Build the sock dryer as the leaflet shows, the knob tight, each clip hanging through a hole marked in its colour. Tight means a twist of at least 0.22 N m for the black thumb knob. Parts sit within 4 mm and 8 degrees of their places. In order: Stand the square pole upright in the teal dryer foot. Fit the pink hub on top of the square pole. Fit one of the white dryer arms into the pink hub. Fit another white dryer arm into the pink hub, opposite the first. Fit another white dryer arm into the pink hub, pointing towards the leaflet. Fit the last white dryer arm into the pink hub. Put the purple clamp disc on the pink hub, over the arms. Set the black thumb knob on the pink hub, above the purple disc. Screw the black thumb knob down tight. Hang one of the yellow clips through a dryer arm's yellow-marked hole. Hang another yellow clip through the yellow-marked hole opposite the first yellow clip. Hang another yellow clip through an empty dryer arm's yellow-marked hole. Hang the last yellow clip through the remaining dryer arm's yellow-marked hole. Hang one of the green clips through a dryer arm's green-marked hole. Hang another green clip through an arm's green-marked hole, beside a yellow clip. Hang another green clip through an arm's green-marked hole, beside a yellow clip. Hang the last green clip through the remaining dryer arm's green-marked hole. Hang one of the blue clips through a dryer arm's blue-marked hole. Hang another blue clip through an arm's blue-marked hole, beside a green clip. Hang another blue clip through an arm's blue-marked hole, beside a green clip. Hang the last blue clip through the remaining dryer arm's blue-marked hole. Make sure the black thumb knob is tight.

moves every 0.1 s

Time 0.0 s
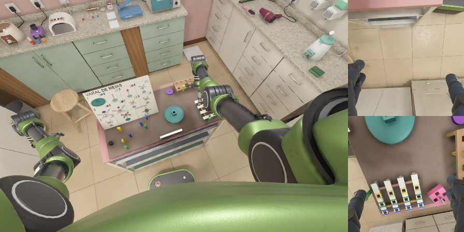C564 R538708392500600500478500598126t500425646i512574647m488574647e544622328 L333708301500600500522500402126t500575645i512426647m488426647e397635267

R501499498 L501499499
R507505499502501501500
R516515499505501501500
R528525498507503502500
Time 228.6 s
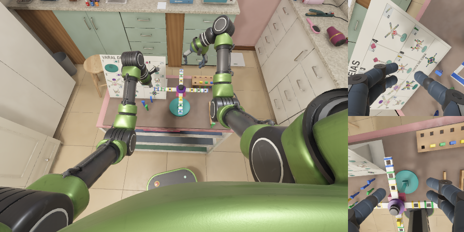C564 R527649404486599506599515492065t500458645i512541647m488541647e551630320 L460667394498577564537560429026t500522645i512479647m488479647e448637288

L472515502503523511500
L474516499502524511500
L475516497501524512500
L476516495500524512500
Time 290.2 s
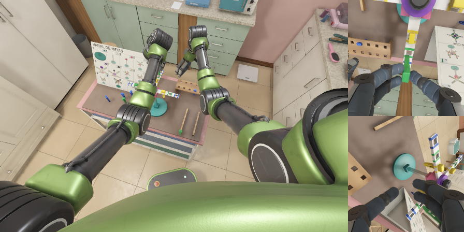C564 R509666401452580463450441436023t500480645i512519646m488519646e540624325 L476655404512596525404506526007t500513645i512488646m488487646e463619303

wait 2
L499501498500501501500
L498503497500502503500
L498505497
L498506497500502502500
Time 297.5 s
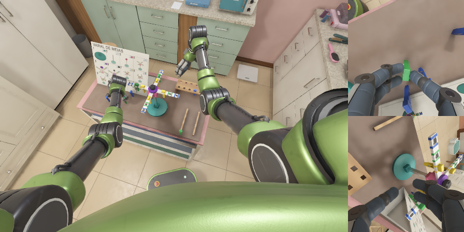C564 R509666401452580463450441436023t500480645i512519646m488519646e540624325 L412712388500600500429500570009t500514646i512488648m488487647e436633292

L500499498t500496498i500503498m500502499
L500491498t500492496i500506497m500505498
L500482498t500491496i500507497m500506497
L500481499m500507497
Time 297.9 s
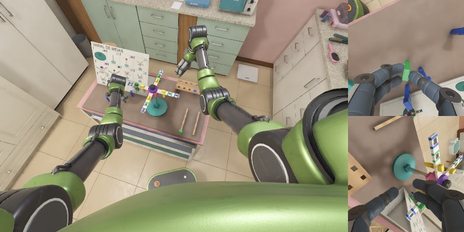C564 R509666401452580463450441436023t500480645i512519646m488519646e541624325 L412709388500600500429500571007t500512645i512488647m488487647e436633291

Li500508497
hold
L500498498
hold
hold
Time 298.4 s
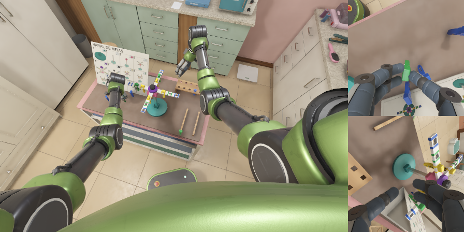C564 R509666401452580463450441436023t500480645i512519646m488519646e540624325 L412707388500600500429500571007t500513645i512489647m488487646e436634291

R505484507503500498500 L494489491498497497500
R511470515506501496500 L489478485496495494500
R515459521509502494500 L484471480495493491500
R515459520509502494500 L484471480495493491500
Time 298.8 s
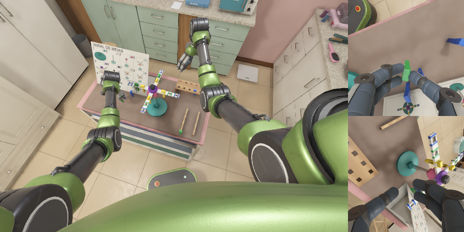C564 R513658406455584469447447433023t500480645i512519646m488519646e541622327 L409701384506600496426507567007t500512645i512489647m488487646e434635289

R510470514 L489479485
L494488491
R503494502501500499500
hold
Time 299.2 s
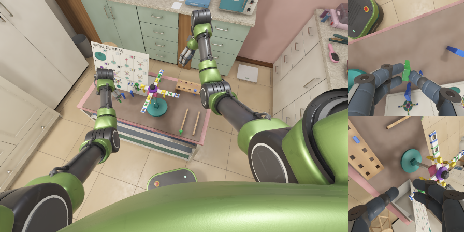C564 R515652409458586473445452432023t500480645i512519646m488519646e541619330 L407697381510599494424511564007t500513645i512489647m488487646e432636288

R501499499
hold
B497500504
B490500518
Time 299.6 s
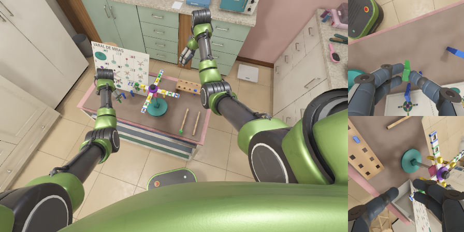C564 R515652409458586473445452432023t500480645i512519646m488519646e541619329 L407697381510599494424511564007t500513645i512489647m488487646e432636288

B480499536
B471498553
L499497494501500499500 B465497562
B464497564
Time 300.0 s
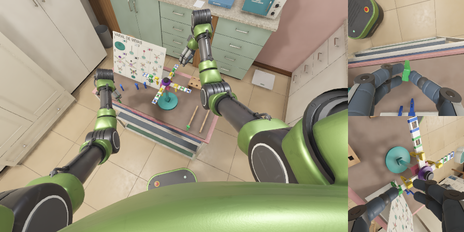C564 R515652409458586473445452432023t500480645i512519646m488519646e543619330 L407697380510599494424512564007t500513645i512489647m488487646e434636290

B468497557
B476498544
B486499526
hold
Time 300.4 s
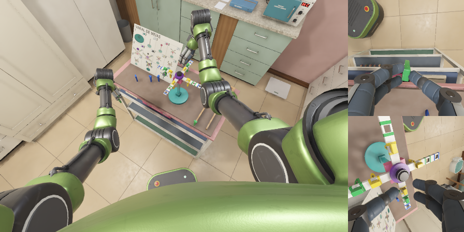C564 R515652411458587473445452431023t500480645i512519646m488519646e541619332 L407697382511599495424512564007t500512645i512489647m488487646e432636291

hold
hold
hold
hold
